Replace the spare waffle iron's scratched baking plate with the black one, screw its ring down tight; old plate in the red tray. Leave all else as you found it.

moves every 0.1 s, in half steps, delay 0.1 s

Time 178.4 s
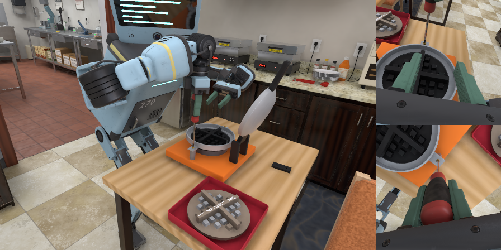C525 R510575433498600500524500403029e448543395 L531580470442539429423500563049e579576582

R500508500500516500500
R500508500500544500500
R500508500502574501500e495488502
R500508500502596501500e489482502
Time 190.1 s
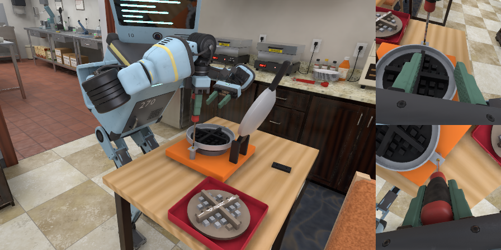C525 R510574433498600500525501403029e449546395 L530580470442539429423500563049e579576582

R500504500499502502500
R500506500e496490500
R500506500e493484502
R500504500e489484500
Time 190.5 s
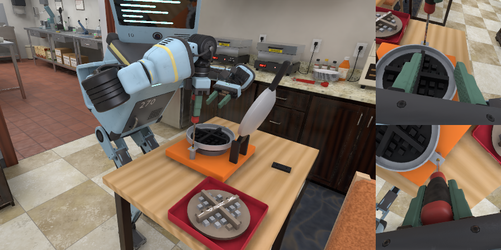C525 R510575433497600500524501403029e449546395 L531580470442539429423500563049e579576582

R500510500
R500514500500504500500
R500516500500528500500
R500516500502556501500e487480501
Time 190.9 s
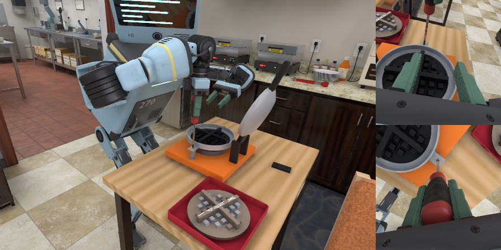C525 R510576433497600500516500401029e448543395 L530580470442539429423500563049e579576582

R500516500502586501500e481468504
R500514500502608501500e486476503
R500514500501618503500e489488500
R500514500502620501500e489490500
